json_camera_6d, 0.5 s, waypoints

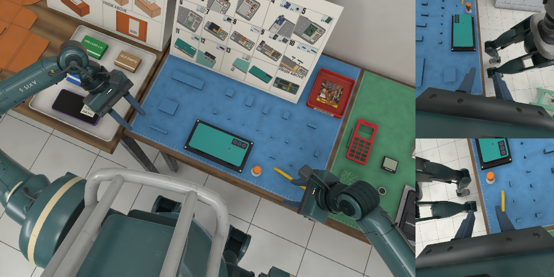R 214 138 862, -39 8 92, 41 -88 25, 46. L -189 -51 872, 51 61 61, -63 74 -22, 40. Base. Camera 949, -1 -29 -96
{"right": {"position": [0.214, 0.138, 0.862], "rotation": [-0.824, -0.474, -0.312, 0.409, -0.877, 0.252], "gripper": 0.046}, "left": {"position": [-0.189, -0.051, 0.872], "rotation": [0.587, 0.272, -0.762, -0.632, 0.743, -0.222], "gripper": 0.040}, "base": [0.000, 0.000, 0.000]}

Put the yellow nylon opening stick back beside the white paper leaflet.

{"right": {"position": [0.277, 0.187, 0.833], "rotation": [-0.862, -0.460, -0.211, 0.404, -0.876, 0.263], "gripper": 0.046}, "left": {"position": [-0.189, -0.051, 0.872], "rotation": [0.588, 0.273, -0.762, -0.632, 0.743, -0.222], "gripper": 0.040}, "base": [0.000, 0.000, 0.000]}
